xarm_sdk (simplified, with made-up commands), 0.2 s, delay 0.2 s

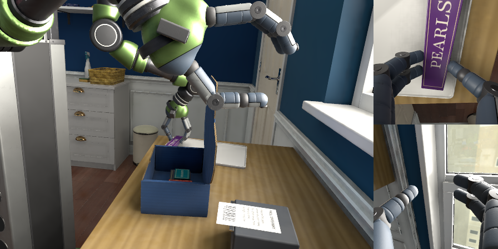R 615 -248 358, 89 34 -31, 29 12 95, 50, tips 0 -34 146, 12 32 147, -12 32 147. L 245 366 33, 3 1 -100, -99 -10 -3, 31, tips 0 25 144, 12 -24 146, -12 -24 146. Base. Camera 646 -591 378, -34 90 -27, 93 37 6
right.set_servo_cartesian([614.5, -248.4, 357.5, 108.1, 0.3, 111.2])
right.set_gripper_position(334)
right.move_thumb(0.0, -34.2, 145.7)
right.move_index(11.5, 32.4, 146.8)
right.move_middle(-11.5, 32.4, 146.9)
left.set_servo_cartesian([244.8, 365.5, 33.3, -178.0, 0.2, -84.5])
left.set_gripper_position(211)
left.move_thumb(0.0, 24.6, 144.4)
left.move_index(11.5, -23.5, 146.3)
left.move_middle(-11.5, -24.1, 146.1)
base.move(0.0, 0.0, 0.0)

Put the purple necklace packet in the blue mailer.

right.set_servo_cartesian([613.7, -248.9, 357.9, 108.0, 0.3, 111.2])
right.set_gripper_position(336)
right.move_thumb(0.0, -34.4, 146.0)
right.move_index(11.5, 32.8, 146.9)
right.move_middle(-11.5, 32.8, 146.9)
left.set_servo_cartesian([280.9, 315.3, 109.1, -167.7, 0.4, -73.8])
left.set_gripper_position(110)
left.move_thumb(0.0, 16.2, 142.3)
left.move_index(11.5, -17.2, 144.8)
left.move_middle(-11.5, -16.9, 144.9)
base.move(-0.1, 0.0, 0.0)
